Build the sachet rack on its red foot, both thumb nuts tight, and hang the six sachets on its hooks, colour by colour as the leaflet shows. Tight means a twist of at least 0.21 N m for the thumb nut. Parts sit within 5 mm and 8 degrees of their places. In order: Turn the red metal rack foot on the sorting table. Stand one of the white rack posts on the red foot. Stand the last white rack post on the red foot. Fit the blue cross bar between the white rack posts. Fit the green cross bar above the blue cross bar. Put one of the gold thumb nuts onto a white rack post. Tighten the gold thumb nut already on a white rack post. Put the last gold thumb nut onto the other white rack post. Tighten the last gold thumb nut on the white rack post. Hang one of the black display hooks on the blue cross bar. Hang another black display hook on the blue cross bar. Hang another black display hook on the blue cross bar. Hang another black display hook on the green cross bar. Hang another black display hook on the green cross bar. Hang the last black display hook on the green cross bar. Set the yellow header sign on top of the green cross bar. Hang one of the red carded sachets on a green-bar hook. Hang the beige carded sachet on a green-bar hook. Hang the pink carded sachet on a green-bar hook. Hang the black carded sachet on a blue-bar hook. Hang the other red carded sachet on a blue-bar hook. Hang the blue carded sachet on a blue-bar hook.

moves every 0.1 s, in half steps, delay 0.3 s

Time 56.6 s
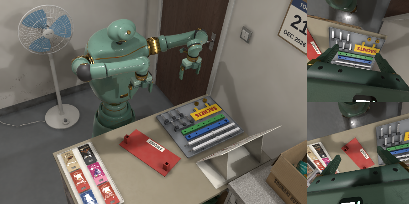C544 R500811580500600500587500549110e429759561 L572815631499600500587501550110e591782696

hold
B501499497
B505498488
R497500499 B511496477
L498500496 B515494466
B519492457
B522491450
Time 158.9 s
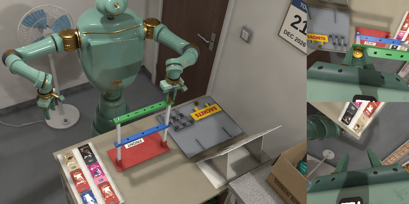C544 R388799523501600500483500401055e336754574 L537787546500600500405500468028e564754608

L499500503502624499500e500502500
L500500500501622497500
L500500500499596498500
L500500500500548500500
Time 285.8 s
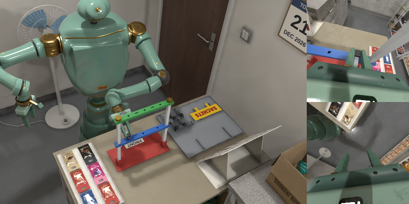C544 R368798510501600500483500401055e315754560 L487826516542554427413500450019e526785590

L498510501e499496498
L498510501
L499508503
L499510503
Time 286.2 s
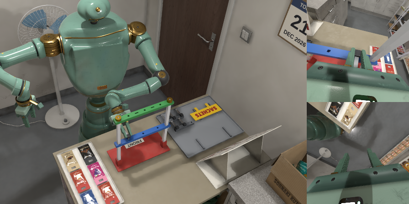C544 R368798510501600500483500401055e315754560 L487828516542553427413501450019e526786590

L499510503
L499508503
L499510503
L499508503
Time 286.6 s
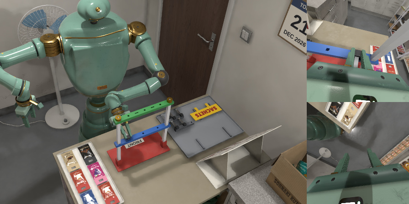C544 R368799510501600500483500401055e315754560 L487830517542553427413501450019e525786590

hold
L500500500500500500500
hold
hold
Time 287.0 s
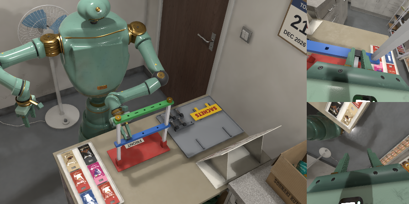C544 R368798510501600500483500401055e315754560 L487831517543552426413501450019e525787590

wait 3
L501500502501500502515
L499500503501500502513
hold
L495494509
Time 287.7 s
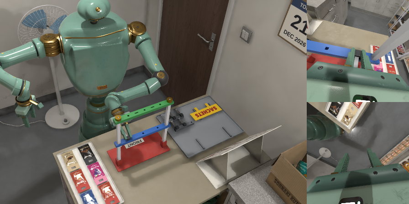C544 R368798510501600500483500401055e315754560 L486831517542552426413500450021e525787590

L491486518
L485480528
L481476534500500500504
L483472546
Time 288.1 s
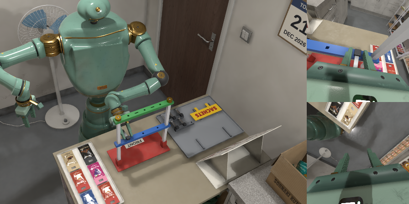C544 R368799510501600500483500401055e315754560 L486831518542553426413500450032e525787590

L490470561
L519482571
L560504573e565504551
L593522570
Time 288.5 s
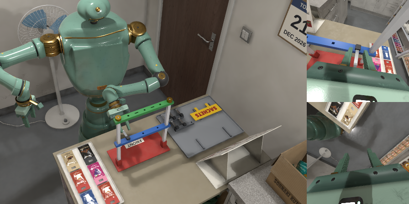C544 R368799510501600500483500401055e315754560 L482826526542553426413500451032e526790592

L606530571
L603532570
L604532571
L601534571e572460592
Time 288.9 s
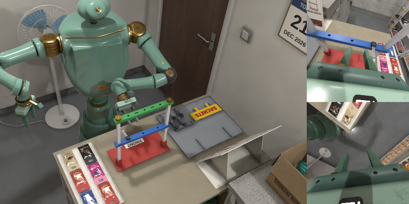C544 R368798510501600500483500401055e315754560 L495827541542553426413500451036e537791602

L601538569e562458594
L600542567e549460596
L600546567e541460598
L597548566499500498500e531466594
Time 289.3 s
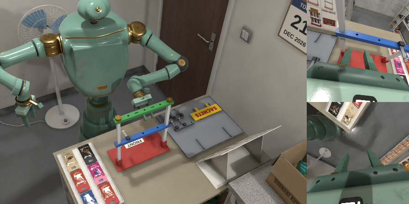C544 R368799510501600500483500401055e315754560 L516834556542553426413500451036e555784621

L595550567e521470588
L593554568e514472578
L593554566e506480575
L592556564e500488569
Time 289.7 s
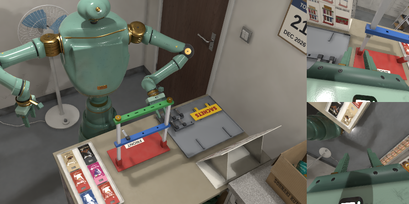C544 R368799510501600500483500401055e315754560 L536843571542552426413500451036e563776641

L594556565
L584556557
L569552542
L550548520500498500500
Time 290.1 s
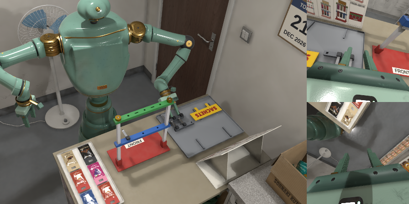C544 R368798510501600500483500401055e315754560 L556855585542552426413500450036e565772657

L526540498
L510526488
hold
L499502498
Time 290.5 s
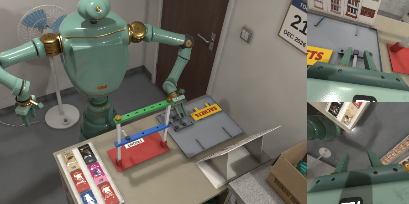C544 R368798510501600500483500401055e315754560 L569866592542552426413500450036e564773661

hold
hold
hold
hold
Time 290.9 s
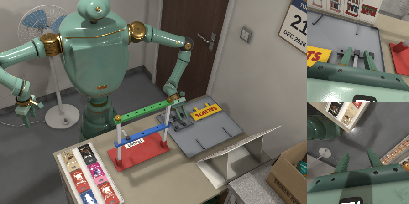C544 R368798510501600500483500401055e315754560 L569868591543552426413500450036e564775658

L500498500
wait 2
L500500500
L502508495
L504514489498498501500
L505518488
L506520490499498498500
L505520491
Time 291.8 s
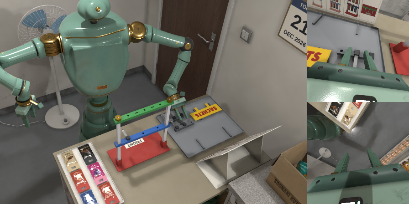C544 R368798510501600500483500401055e315754560 L570869590543552426413500450036e564776657

L505518491
L505516491
L504512494
L501508497
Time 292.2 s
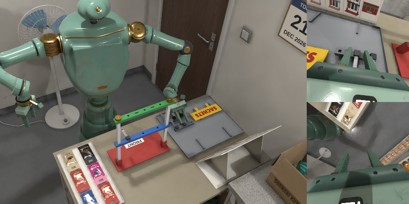C544 R368798510501600500483500401055e315754560 L571873588544551426414500449036e563780654

hold
hold
L500498500500500500464
hold
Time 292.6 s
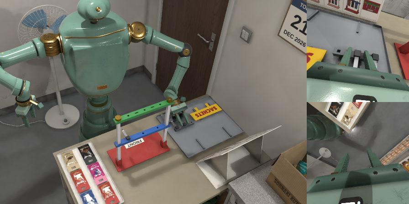C544 R368798510501600500483500401055e315754560 L572876586544551426414500449036e562782652

hold
hold
L500496500
L500486500e504488500
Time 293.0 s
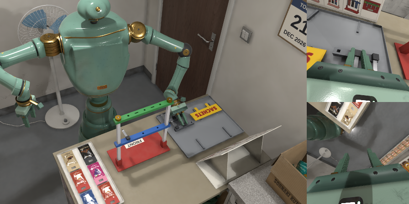C544 R368798510501600500483500401055e315754560 L572876586544551426414500449019e562782652

L500474500
L500464500
L501456502
L500454500
L500460500
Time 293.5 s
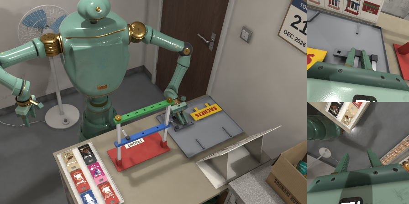C544 R368799510501600500483500401055e315754560 L571873586544552426414500449019e563780652

L500476500
hold
L500498500
hold
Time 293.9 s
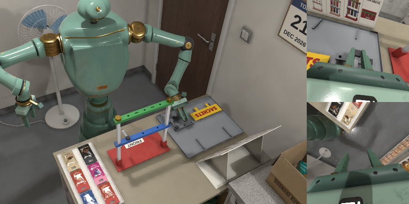C544 R368798510501600500483500401055e315754560 L571864586544552426414500449019e565774658

L497498499
L488492493
L472484483
L448472467
L427462456501502502500
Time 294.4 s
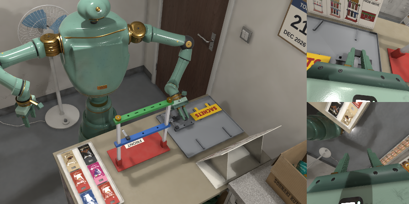C544 R368798510501600500483500401055e315754560 L571863586544551426414500449019e565773658

L413454445e500504460
L406450439
L405446438503500501500
L406444439
